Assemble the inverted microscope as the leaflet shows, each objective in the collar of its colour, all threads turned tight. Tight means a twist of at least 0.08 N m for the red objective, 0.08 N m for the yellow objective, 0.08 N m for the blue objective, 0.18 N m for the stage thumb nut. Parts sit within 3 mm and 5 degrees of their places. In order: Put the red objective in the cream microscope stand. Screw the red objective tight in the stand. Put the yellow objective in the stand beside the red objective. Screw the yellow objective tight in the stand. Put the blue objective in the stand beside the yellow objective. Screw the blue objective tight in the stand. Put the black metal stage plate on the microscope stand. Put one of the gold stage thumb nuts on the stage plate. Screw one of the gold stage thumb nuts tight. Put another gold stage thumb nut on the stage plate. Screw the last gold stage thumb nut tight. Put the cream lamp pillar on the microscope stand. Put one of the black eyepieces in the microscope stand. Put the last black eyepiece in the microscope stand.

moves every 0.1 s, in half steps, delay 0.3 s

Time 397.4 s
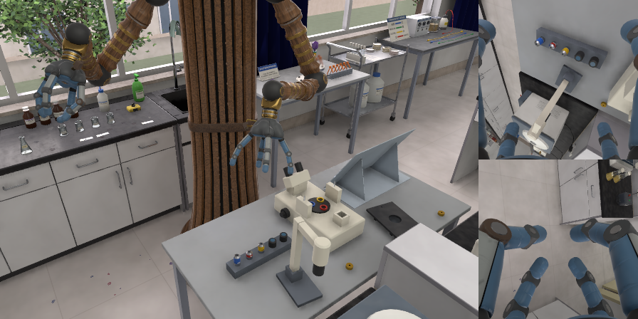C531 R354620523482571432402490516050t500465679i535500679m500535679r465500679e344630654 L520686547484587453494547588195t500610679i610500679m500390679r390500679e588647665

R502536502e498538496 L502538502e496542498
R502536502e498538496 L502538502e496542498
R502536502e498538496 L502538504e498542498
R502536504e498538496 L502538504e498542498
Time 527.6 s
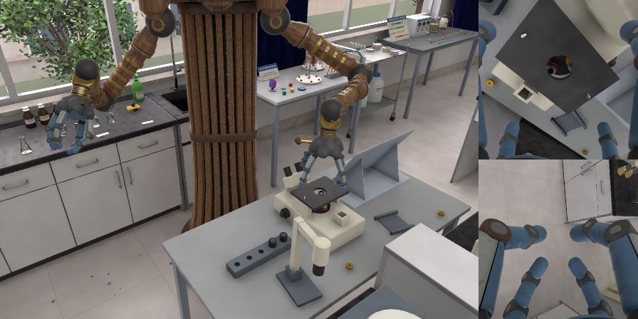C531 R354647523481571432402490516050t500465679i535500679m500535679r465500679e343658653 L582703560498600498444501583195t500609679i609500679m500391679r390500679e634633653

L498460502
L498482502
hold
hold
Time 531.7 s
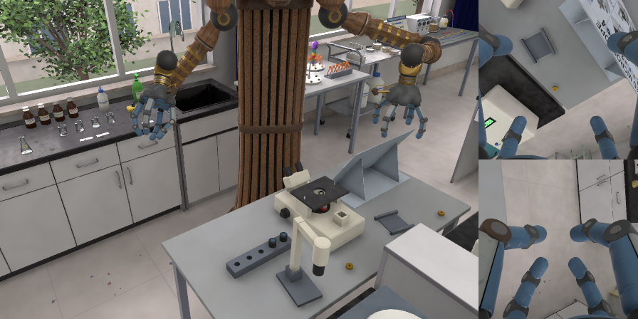C531 R420647547482571432402490516050t500465679i535500679m500535679r465500679e410658676 L661662581500600495430503572155t500590679i583500679m500415679r415500679e711610676

L617532475500458500500t500491500i488500500m500512500r512500500e498506502
L619532475502458500500t500490500i488500500m500512500r512500500e498504492
L617536477504458500500t500491500i488500500m500512500r512500500e497504478
L613542477506458500500t500489500i488500500m500512500r512500500
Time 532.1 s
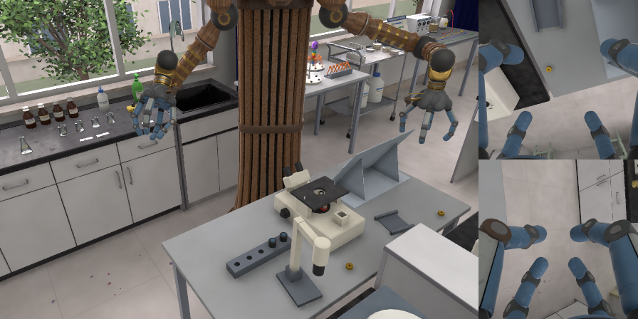C531 R421647547482571432402490516050t500465679i535500679m500535679r465500679e410658676 L688668575500600495411502545130t500579679i568500679m500430679r430500679e710612679

L593562480504466498500t500488500i488500500m500512500r512500500e483530463
L557594488502480498500t500488500i488500500m500512500r512500500e477548475
L522618497500492496500t500488500i488500500m500512500r512500500e475554485
L506624502500498496500t500488500i488500500m500512500r512500500e474554491
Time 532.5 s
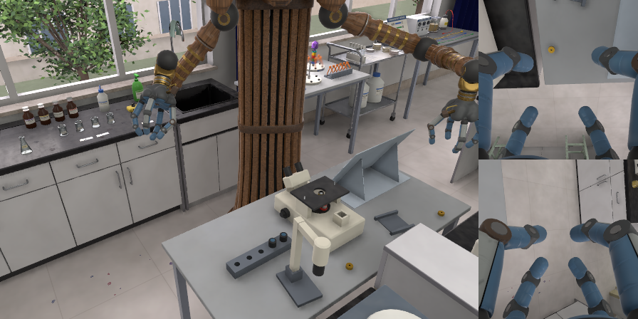C531 R421647547482571432402490516050t500465679i535500679m500535679r465500679e410658676 L710676570499600499402499519106t500568679i555500679m500443679r443500679e710612675

L498624502t500488500i488500500m500512500r512500500e472554489
L496626502t500488500i490500500m500512500r512500500e469554487
L496626502t500488500i495500500m500506500r505500500e467552485
L496628502t500488500i496500500m500505500r505500500e465550481
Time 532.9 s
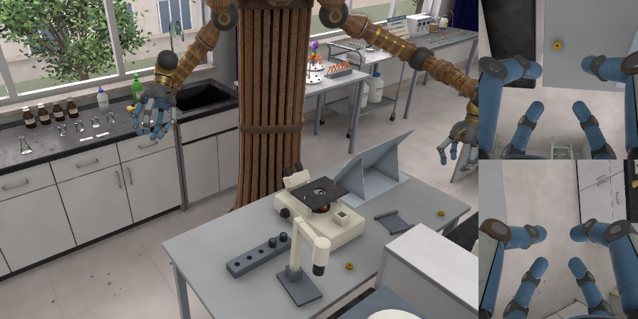C531 R421647547482571432402490516050t500465679i535500679m500535679r465500679e410658676 L719703568499600501400499509071t500550679i539500679m500459679r459500679e703626671

L496626502498500498500t500499499i497500499m500503499r503500499e465546475
L496620502t500497498i491500497m500510497r510500497e463542470
L496604502t500495500i499500500m500501500r501500500e465538471
L496582502t500497501i502500501e469528473
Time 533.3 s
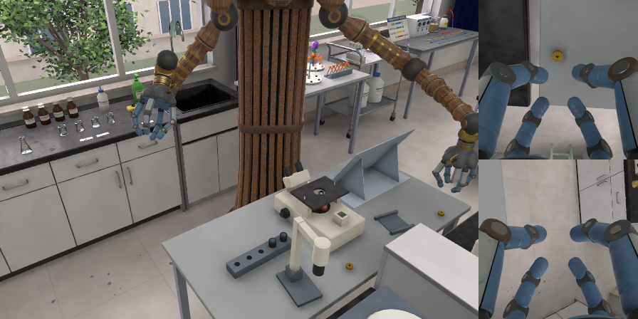C531 R421647547482571432402490516050t500465679i535500679m500535679r465500679e410658676 L719727568499600501400499509049t500536679i532500679m500467679r467500679e698634668

L498552502t500497501
L498524504t500498499i497500499m500503499r503500499
Lt500498500i501500500m500499500r499500500
hold
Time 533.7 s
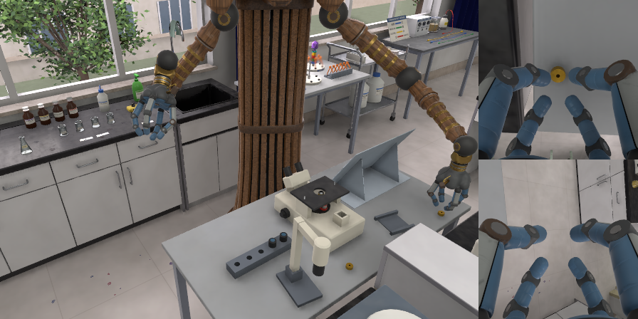C531 R421647547482571432402490516050t500465679i535500679m500535679r465500679e410658676 L718749568499600501400499509041t500532679i528500678m500471678r471500678e691641661

hold
L496512500
L498528500
L498532502
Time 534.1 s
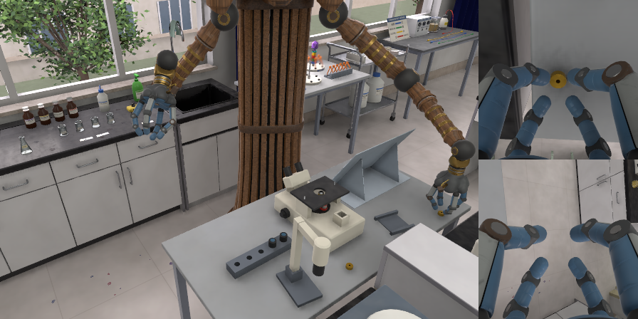C531 R420647547482571432402490516050t500465679i535500679m500535679r465500679e410658676 L719753568500600500400500509041t500530679i530500679m500470679r470500679e690643661

L498526502t500497500i498500500m500503500r502500500
L498514502498500498500t500495500i495500500m500505500r505500500
L500504502t500495500
Lt500495500i495500500m500505500r505500500
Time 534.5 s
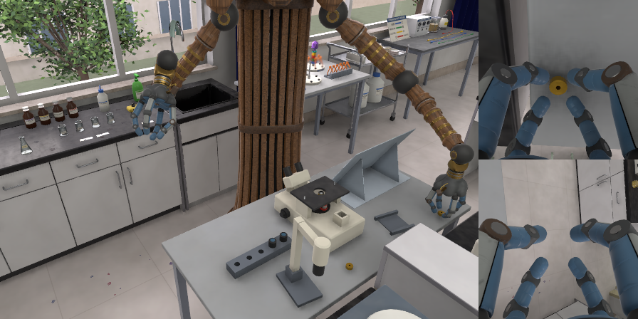C531 R421647547482571432402490516050t500465679i535500679m500535679r465500679e410658676 L718759568500600500400499510041t500530679i530500679m500470679r470500679e687645657

Lt500495500i495500500m500505500r505500500
Lt500495500i495500500m500505500r505500500
Lt500495500i495500500m500505500r505500500
L498494502t500500499i495500500m500501500r503500500
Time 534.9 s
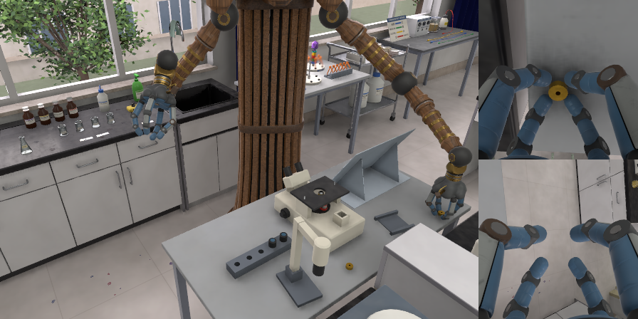C531 R420647547482571432402490516050t500465679i535500679m500535679r465500679e410658676 L718760568500600500400500509030t500525679i525500679m500474679r474500679e687645658

L496474502t500498499i498500499m500503499r503500499
L492450504498498500500t500493497i492500495m500510495r510500495e521486525
L472436505492494498500t500488495i485500491m500517491r517499491
L448434506486492497500t500487493i482500490m500520489r519499489
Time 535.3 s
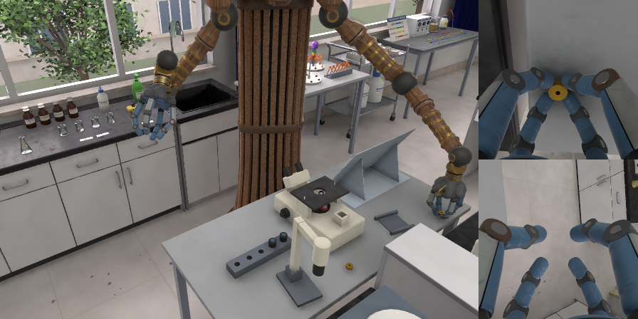C531 R420647547482571432402490516050t500465679i535500679m500535679r465500679e410658676 L718760568500600500400500509024t500521679i521500680m500477680r478500680e687645658

L426434507480490497500i482501490m501520489r519499489
L418432509478488497500e493526586
L412430506476486497500e487526578
L408430504476486499500e477530569
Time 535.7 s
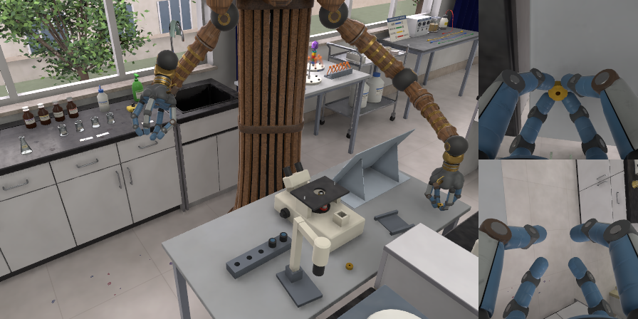C531 R421647547482571432402490516050t500465679i535500679m500535679r465500679e410658677 L711746568503600492400503505020t500519678i519499678m499479679r480500679e690646676

L408428506478486501500e472532557
L408428506482486501500e470530543
L408426504486486501500e471526527
L408428504488488504500e471524515
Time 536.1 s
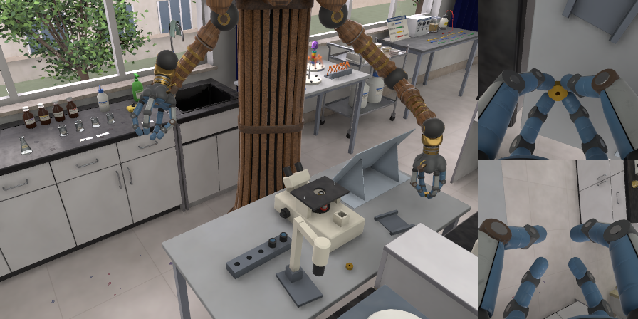C531 R420647547482571432402490516050t500465679i535500679m500535679r465500679e410658676 L694732569507597477400506495019t500519678i519499678m499479679r480500679e688651689

L410428504490488504500e474526505
L410428504490486504500e474526495
L408428504492486506500i483503490m501520489r519498489e475524483
L408426504496488506500e475522467
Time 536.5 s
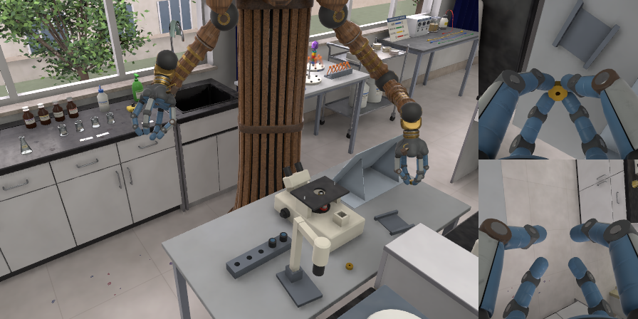C531 R420647547482571432402490516050t500465679i535500679m500535679r465500679e410658676 L672714570509593465402503483019t500519678i519499678m499479679r480500679e680658697

L408428504502488506500e476522445
L406434502506486508500e475520427
L400448502510484508500e467520415
L394464502516484509500e460522404
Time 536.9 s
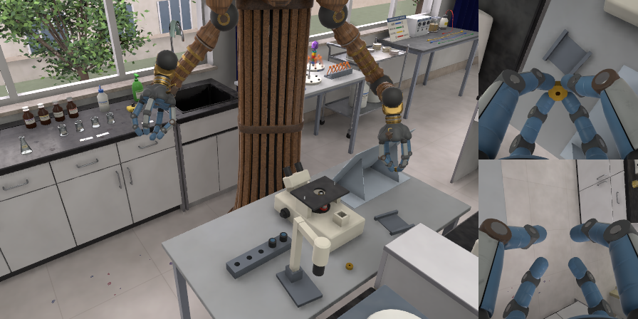C531 R420647547482571432402490516050t500465679i535500679m500535679r465500679e410658676 L655700570510591461403499474019t500519678i519500678m500479679r480500679e676662695

L392486504520484511500e450522402
L390510504524484511500e464506402
L392532502528484511500e470496407
L398546502528484509500e459500418
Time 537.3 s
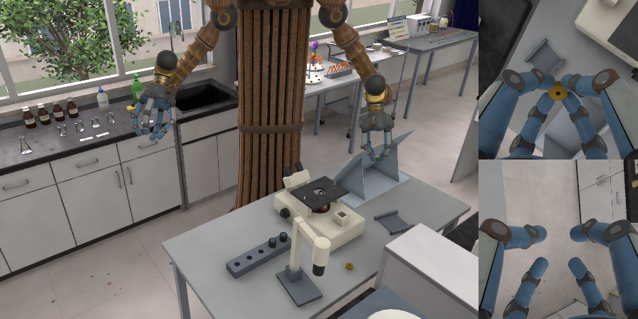C531 R420647547482571432402490516050t500465679i535500679m500535679r465500679e410658676 L634689571508594468407496463019t500519678i519500678m500479679r480500679e669667678

L410558502526484509500e452510442
L426568503522488509500e451514464
L450568504514492507500e463516486
L476558505506496502500e478514503
